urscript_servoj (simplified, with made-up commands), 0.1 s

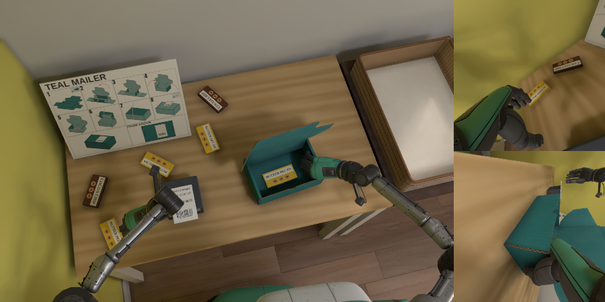R joints 72 54 -81 93 102 -30 -96, 599 -148 833, 70 8 -71, -18 98 -7, 4, tips 14 44 123, 21 62 123, 4 63 124, -12 63 121, -27 63 110. L joints 117 76 -117 119 69 -111 145, 394 409 913, 1 -1 -100, 26 -97 1, 69, tips 15 -5 125, 21 -89 126, 4 -89 125, -13 -89 122, -28 -90 109. Torso joints 227. Base. Camera 134 163 2121, 37 -1 -93, -3 -100 0
right: servoj([1.2651, 0.9495, -1.4204, 1.6199, 1.7718, -0.5276, -1.6780])
right: rq_move(245)
right: set_thumb([0.014, 0.044, 0.123])
right: set_index([0.021, 0.062, 0.123])
right: set_middle([0.004, 0.063, 0.124])
right: set_ring([-0.012, 0.063, 0.121])
right: set_little([-0.027, 0.063, 0.110])
left: servoj([2.0481, 1.3296, -2.0429, 2.0756, 1.2080, -1.9352, 2.5265])
left: rq_move(72)
left: set_thumb([0.015, -0.005, 0.125])
left: set_index([0.021, -0.089, 0.126])
left: set_middle([0.004, -0.089, 0.125])
left: set_ring([-0.013, -0.089, 0.122])
left: set_little([-0.028, -0.090, 0.109])
set_torso([0.227])
set_base([0.000, 0.000, 0.0000])

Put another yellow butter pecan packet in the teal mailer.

right: servoj([1.2540, 0.9396, -1.4251, 1.6032, 1.7763, -0.5268, -1.6909])
right: rq_move(255)
right: set_thumb([0.021, 0.080, 0.101])
right: set_index([0.020, 0.047, 0.118])
right: set_middle([0.005, 0.054, 0.120])
right: set_ring([-0.012, 0.057, 0.119])
right: set_little([-0.027, 0.063, 0.109])
left: servoj([2.0304, 1.4381, -2.0785, 1.9657, 1.1262, -1.8865, 2.4439])
left: set_thumb([0.015, -0.005, 0.124])
set_base([0.000, 0.000, -0.0002])
